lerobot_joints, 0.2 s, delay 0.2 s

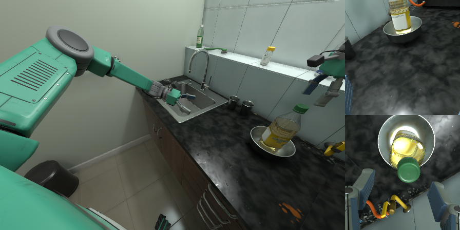R joints 133 9 20 61 -21 -76 97, 641 -271 325, 0 0 -100, 99 11 0, 67. L joints 110 31 33 82 43 -52 -129, 605 138 198, 10 -96 -26, -99 -11 1, 116. Torso joints 375. Base. Camera 124 36 538, 70 31 -65, 41 -91 0
{"right_j1.pos": 132.6, "right_j2.pos": 9.1, "right_j3.pos": 20.0, "right_j4.pos": 60.6, "right_j5.pos": -21.2, "right_j6.pos": -75.6, "right_j7.pos": 96.6, "right_grip.pos": 58, "left_j1.pos": 110.0, "left_j2.pos": 30.6, "left_j3.pos": 33.3, "left_j4.pos": 81.6, "left_j5.pos": 43.2, "left_j6.pos": -52.1, "left_j7.pos": -129.0, "left_grip.pos": 100, "t1.pos": 375.1, "forward.pos": 0.0, "left.pos": 0.0, "turn_left.pos": 0.0}

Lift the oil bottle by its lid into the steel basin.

{"right_j1.pos": 148.5, "right_j2.pos": 13.1, "right_j3.pos": 17.2, "right_j4.pos": 83.1, "right_j5.pos": -21.1, "right_j6.pos": -69.8, "right_j7.pos": 99.8, "right_grip.pos": 87, "left_j1.pos": 109.9, "left_j2.pos": 30.6, "left_j3.pos": 33.3, "left_j4.pos": 81.5, "left_j5.pos": 43.2, "left_j6.pos": -52.2, "left_j7.pos": -128.9, "left_grip.pos": 100, "t1.pos": 375.2, "forward.pos": 0.0, "left.pos": -0.1, "turn_left.pos": 0.0}
